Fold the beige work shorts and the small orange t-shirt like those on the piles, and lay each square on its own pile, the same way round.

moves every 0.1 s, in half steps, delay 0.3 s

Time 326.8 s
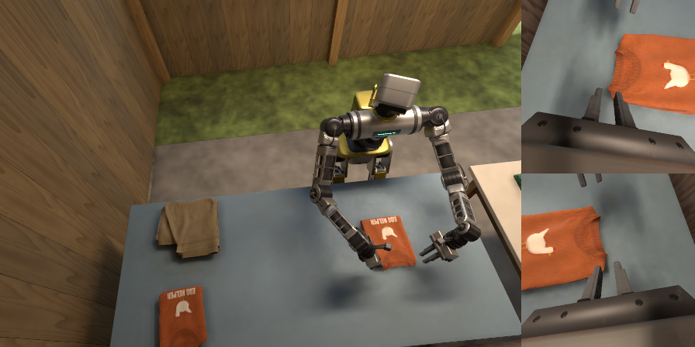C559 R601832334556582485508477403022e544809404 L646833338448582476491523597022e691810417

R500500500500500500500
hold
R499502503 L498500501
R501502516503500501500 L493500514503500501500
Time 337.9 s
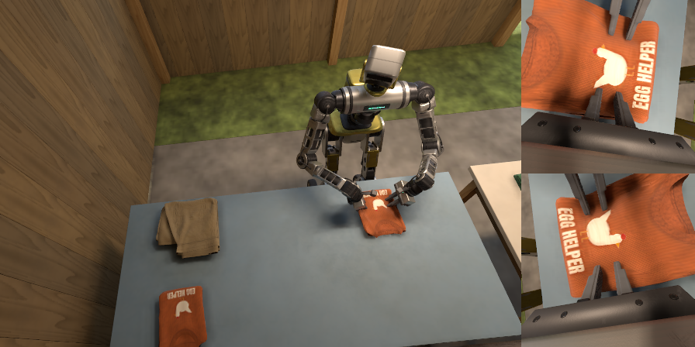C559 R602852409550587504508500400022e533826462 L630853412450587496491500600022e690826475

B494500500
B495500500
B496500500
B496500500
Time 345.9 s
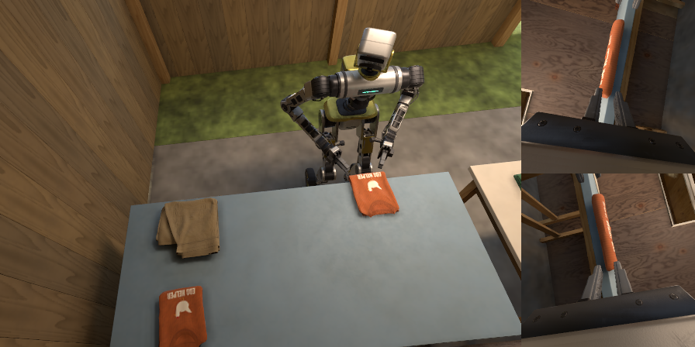C559 R590854462554500416500400500022e516825558 L633854466461500408500600500022e688826575

hold
R500500500500500500540 L500502500500500500540
R501500497500500500540 L499500498500500500540
R503500493500500500526 L497500492498500501523
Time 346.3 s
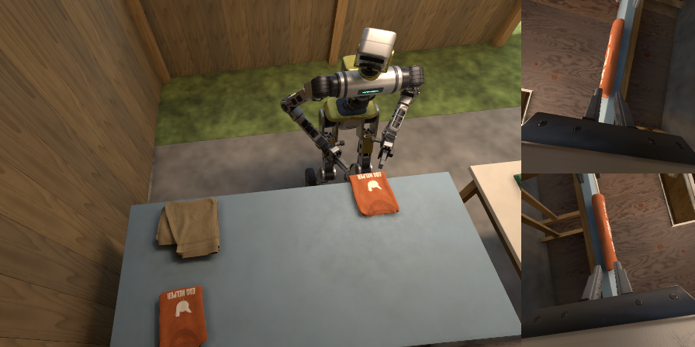C559 R590854462554500416500400500022e516825558 L634854466461500408500600500022e688826574

R505500489 L495500489
R507500488 L496500491500500500500
R505500489 L496500491
R505500489 L495500489
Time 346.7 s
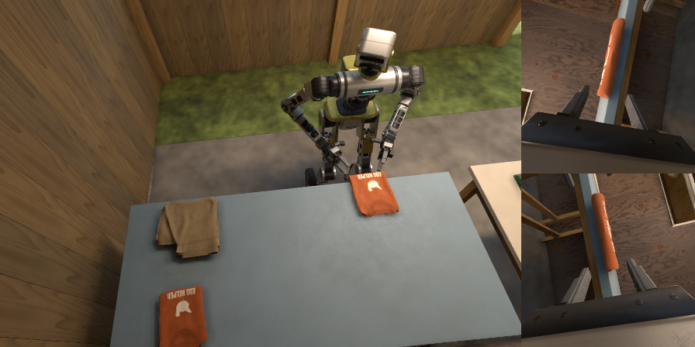C559 R590854462554500416500400500065e517825557 L633854465461500408500600500065e687827574

R506500491e503504491 L495500489
R506500491e501504490 L496500491e504504488
R503500491e501506490 L496500491
R503502491e502506492 L498500489
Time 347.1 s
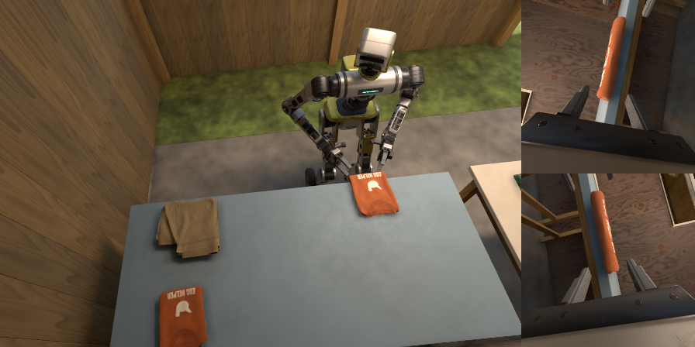C559 R591854459554500416500400500065e518827556 L632854463461500408500600500065e686828572

R505500489e503506491 L498500489
R505500489e503506491 L496500491
R505500489e502504489 L495500489e502504489
R506500491e502504489 L495500489e505504485
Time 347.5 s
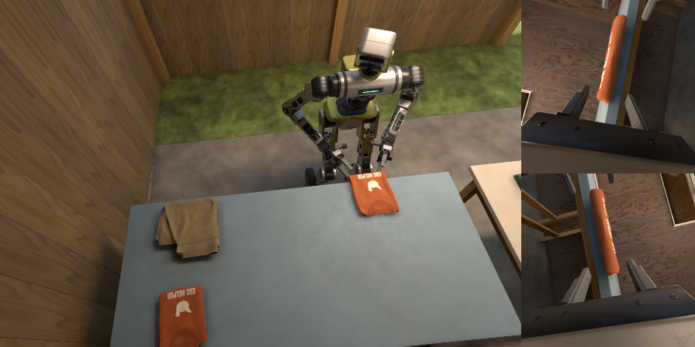C559 R592854457554500416500400500065e518828554 L631854460461500408500600500065e686829570

R505500489e503504491 L498500489
R503500491e502506492 L498500489
R503500491e502506492 L495500489
R506500491e503504491 L495500489
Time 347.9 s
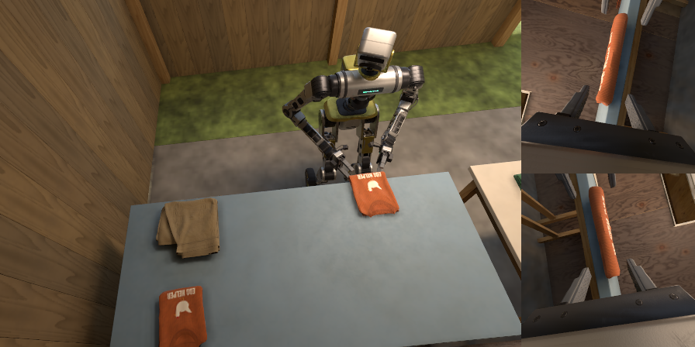C559 R593854455554500416500400500065e519829551 L630854458461500408500600500065e686830567

R506500491e503504491 L496500491
R505500489e503504491 L496500491e504504488
R505500489e504506492 L496500491
R505500489e506506494 L498500489
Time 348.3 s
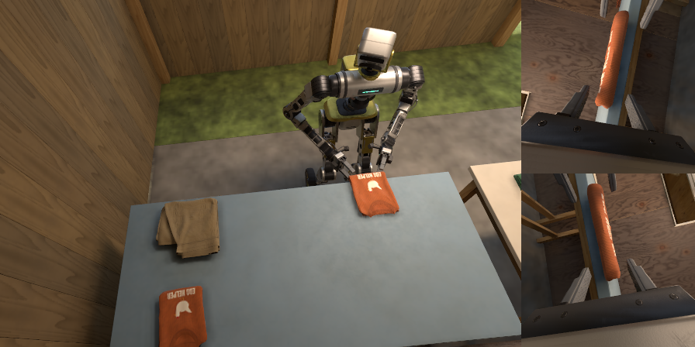C559 R595854452554500416500400500065e519830549 L630854455461500408500600500065e685832566

R503500491e507504496 L495500489
R503500491500502500500e507504496 L495498489
R505500489 L496500491
R505500489 L498500489e504504488
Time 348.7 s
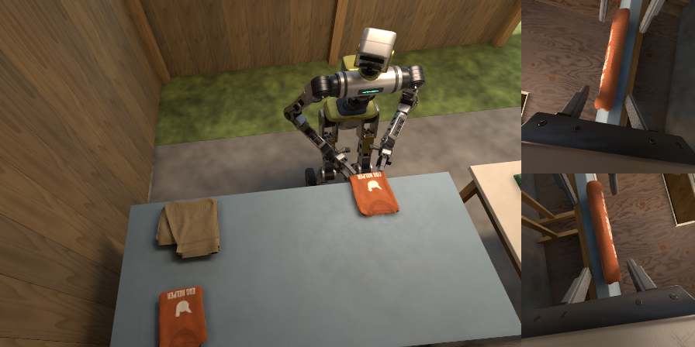C559 R596854450554500416500400500065e520831548 L629854453461500408500600500065e685833563

R504500492 L497500492
hold
R500500500
L500500500
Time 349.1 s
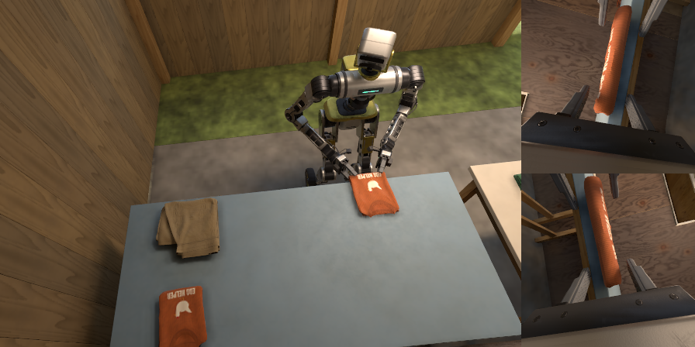C559 R597854448554500416500400500065e522832546 L628854451461500408500600500065e685834561

hold
R500500500500500500495 L500500500500500500495
hold
R500500500500500500495 L500500500500500500495
R500500500500500500495
L500500500500500500495
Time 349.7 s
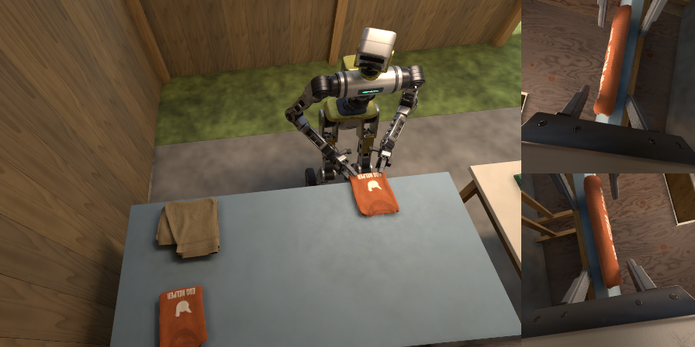C559 R597854448554500416500400500065e522833546 L628854451461500408500600500065e685834561

R500500500500500500495
L500500500500500500495
R500500500500500500495
L500500500500500500495
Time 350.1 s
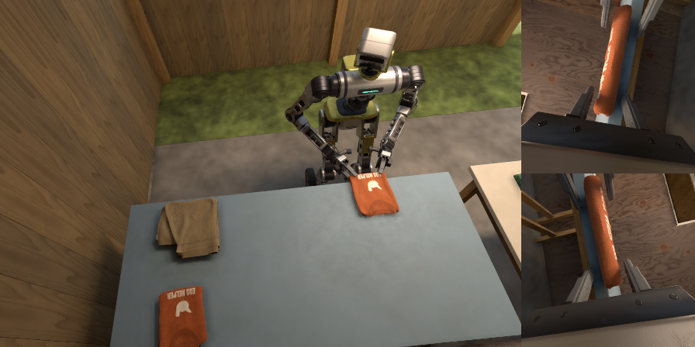C559 R597854448554500416500400500055e522833546 L628854451461500408500600500050e685834561

R500500500500500500495
L500500500500500500495
R500500500500500500495
L500500500500500500495
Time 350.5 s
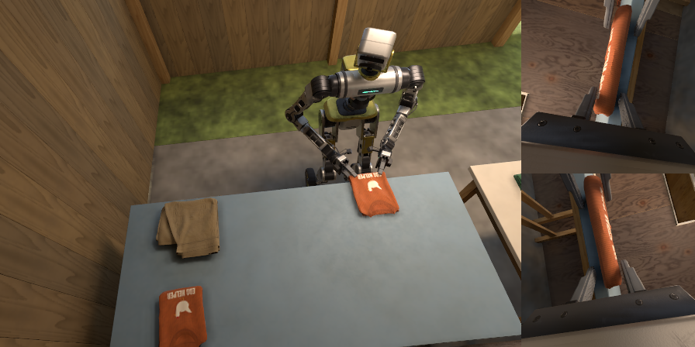C559 R597854448554500416500400500045e522833546 L628854451461500408500600500039e685834561

R500500500500500500495
L500500500500500500495
R500500500500500500495
L500500500500500500495
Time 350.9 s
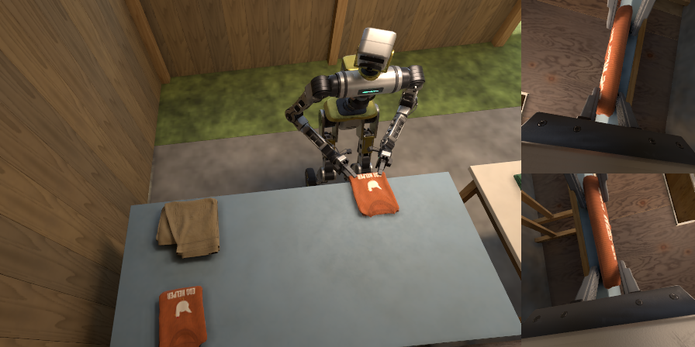C559 R597854448554500416500400500035e522833546 L628854451461500408500600500029e685834561

R500500500500500500495
L500500500500500500495
R500500500500500500495
L500500500500500500495
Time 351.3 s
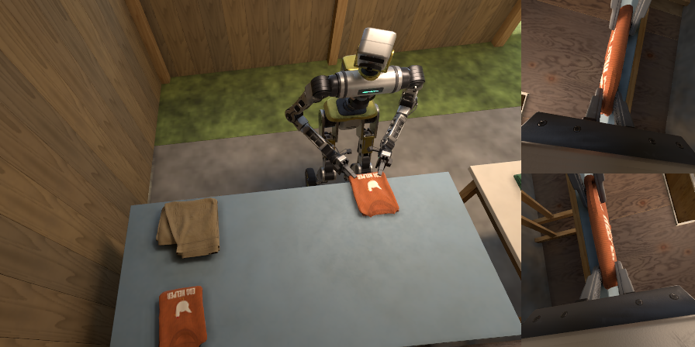C559 R597854448554500416500400500025e522833546 L628854451461500408500600500019e685834561

R500500500500500500495
L500500500500500500497
R500500500502500499497
L500500500500500500497
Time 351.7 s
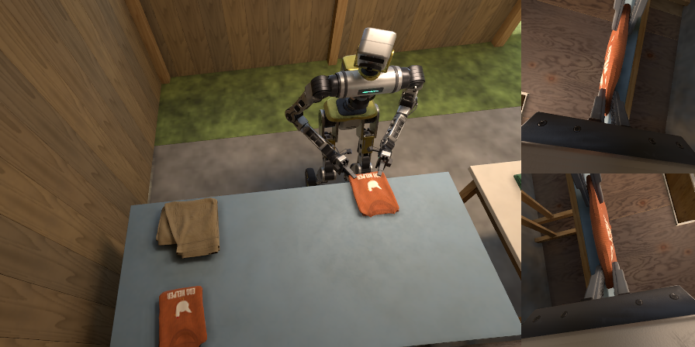C559 R597854448554500416500400500015e522833546 L628854451461500408500600500010e685834561

R500500500500500500497
hold
hold
hold
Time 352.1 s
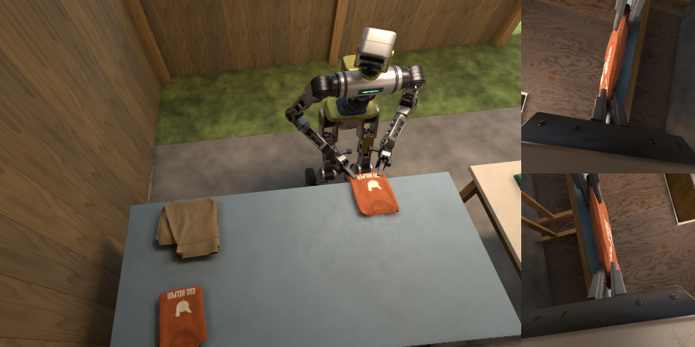C559 R597854448554500416500400500009e522833546 L628854451461500408500600500007e685834561

R500500500500500500497
R500500500500500500504
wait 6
Le518498488
Le532496479
Le534494475
Le533494474
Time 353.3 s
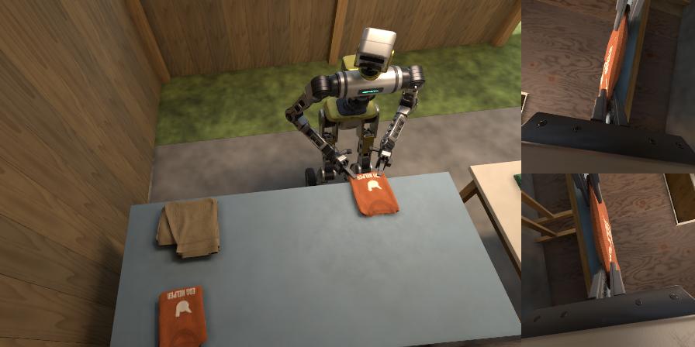C559 R597854448554500416500400500008e522833546 L628854451461500408500600500007e685834561

Le535492470
Le538492463
L500500500e539490458
Le538488456
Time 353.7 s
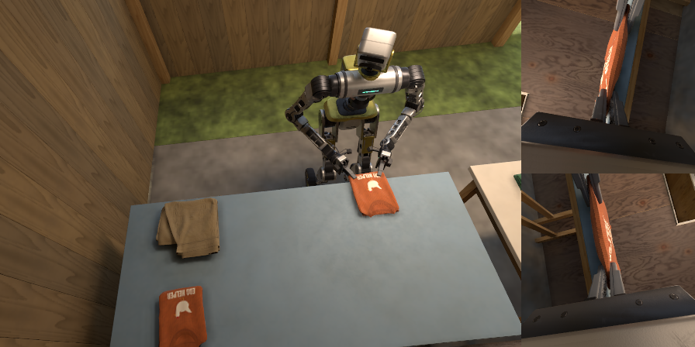C559 R597854448554500416500400500008e522832546 L628854451461500408500600500007e692833555

Le537484451
Le535484448
Le530482447
Le527482446
